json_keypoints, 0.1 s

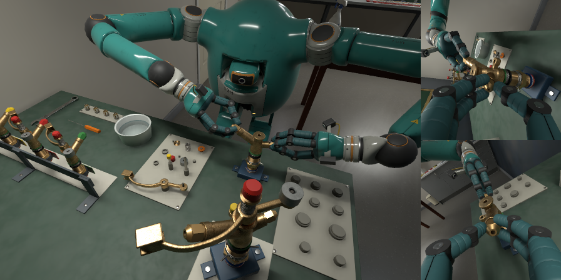R 442 64 170, 3 90 -43, 90 -21 -39, 10, tips 0 -14 144, 12 12 146, -12 16 146. L 446 189 146, -2 -94 -34, -25 34 -91, 4, tips 0 12 146, 12 -10 147, -12 -9 147. Base. Camera 881 174 537, -67 -27 -69, -39 92 2
{"right": {"points": [438.2, -44.5, 221.0, 427.9, 67.2, 175.8, 455.3, 60.7, 163.9], "thumb": [0.0, -13.9, 144.5], "index": [11.5, 11.7, 146.2], "middle": [-11.5, 15.7, 146.4]}, "left": {"points": [449.3, 301.6, 186.9, 443.3, 193.0, 134.8, 449.4, 184.8, 156.8], "thumb": [0.0, 11.7, 146.1], "index": [11.5, -9.9, 146.6], "middle": [-11.5, -9.4, 146.9]}, "base": [0.0, 0.0, 0.000]}

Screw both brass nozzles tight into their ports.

{"right": {"points": [437.2, -44.3, 221.6, 434.5, 67.9, 178.0, 446.8, 60.9, 163.8], "thumb": [0.0, -6.0, 141.1], "index": [11.5, 4.7, 144.2], "middle": [-11.5, 5.4, 143.4]}, "left": {"points": [450.7, 301.2, 186.8, 449.2, 191.9, 136.3, 445.3, 185.1, 155.3], "thumb": [0.0, 0.4, 141.2], "index": [11.5, -4.8, 144.2], "middle": [-11.5, -2.1, 143.9]}, "base": [-0.1, 0.0, 0.000]}
